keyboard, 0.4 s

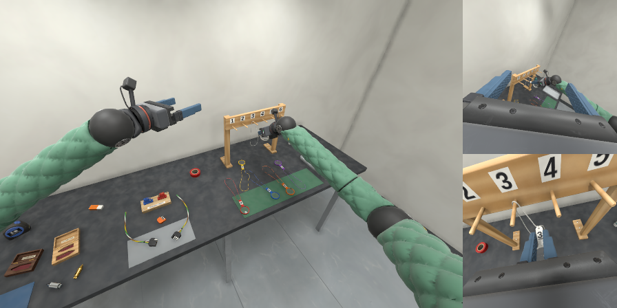R 167 554 880, -37 60 71, 89 0 46, 13. L -145 240 538, 62 7 78, 79 -11 -61, 110. Camera 807, 0 63 78, 100 0 0

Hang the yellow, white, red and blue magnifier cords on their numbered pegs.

R> a15 f75 w5 i7 q3 j4 x6
